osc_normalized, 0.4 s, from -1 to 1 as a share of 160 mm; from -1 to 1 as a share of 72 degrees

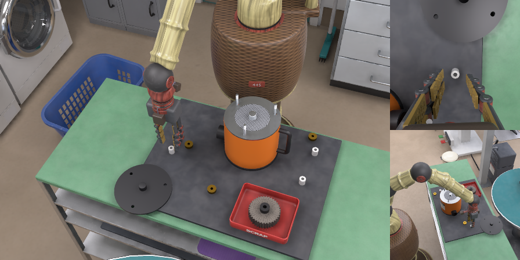R 567 -270 936, 0 0 -100, -30 -96 0, 44. Base. Camera 1472 -16 2124, -62 -12 -78, -10 99 -7

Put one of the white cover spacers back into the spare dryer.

[0.009, -0.005, -0.219, 0.002, 0.001, 0.000, 0.56, 0.000, 0.000, 0.000]
